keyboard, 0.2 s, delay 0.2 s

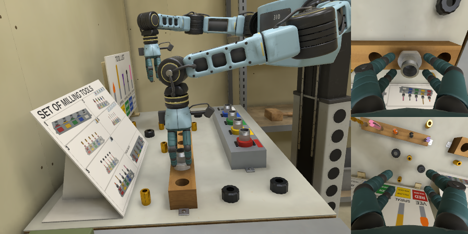R -100 140 1058, 0 100 0, 20 0 -98, 61, tips 19 -39 131, 19 38 132, -19 38 132, -19 -38 132. L -10 290 606, 0 100 0, -3 0 -100, 51, tips 18 33 131, 19 -34 131, -19 -34 131, -19 35 131. Base. Camera 376, -3 29 96, 100 9 0

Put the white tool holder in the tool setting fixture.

L> f3 x14 thumb 0 -3 0 index 0 3 0 middle 0 3 0 ring 0 -3 0
